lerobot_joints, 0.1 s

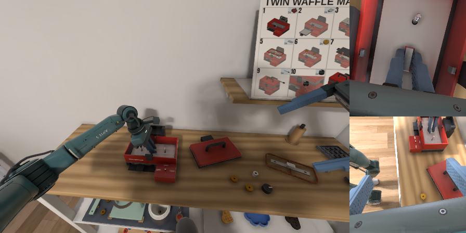R joints 40 66 4 128 -55 91 -38, 312 -213 357, 15 74 -66, 96 4 26, 110. L joints 51 33 -50 85 -106 87 -52, 512 136 50, 0 -38 -93, -100 2 -1, 13. Torso joints 438. Base. Head 4 36. Camera 116 6 522, 81 6 -58, 7 -100 0
{"right_j1.pos": 39.6, "right_j2.pos": 66.4, "right_j3.pos": 4.2, "right_j4.pos": 127.9, "right_j5.pos": -55.4, "right_j6.pos": 91.3, "right_j7.pos": -37.8, "right_grip.pos": 100, "left_j1.pos": 51.4, "left_j2.pos": 32.8, "left_j3.pos": -50.4, "left_j4.pos": 85.4, "left_j5.pos": -106.0, "left_j6.pos": 87.4, "left_j7.pos": -51.9, "left_grip.pos": 12, "t1.pos": 437.6, "forward.pos": 0.0, "left.pos": 0.0, "turn_left.pos": 0.0, "pan.pos": 4.2, "tilt.pos": 35.6}

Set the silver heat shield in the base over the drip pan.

{"right_j1.pos": 39.7, "right_j2.pos": 66.4, "right_j3.pos": 4.2, "right_j4.pos": 127.9, "right_j5.pos": -55.4, "right_j6.pos": 91.3, "right_j7.pos": -37.7, "right_grip.pos": 100, "left_j1.pos": 51.4, "left_j2.pos": 32.8, "left_j3.pos": -50.3, "left_j4.pos": 85.7, "left_j5.pos": -106.1, "left_j6.pos": 87.4, "left_j7.pos": -51.8, "left_grip.pos": 0, "t1.pos": 437.5, "forward.pos": 0.1, "left.pos": 0.0, "turn_left.pos": 0.0, "pan.pos": 4.2, "tilt.pos": 35.7}
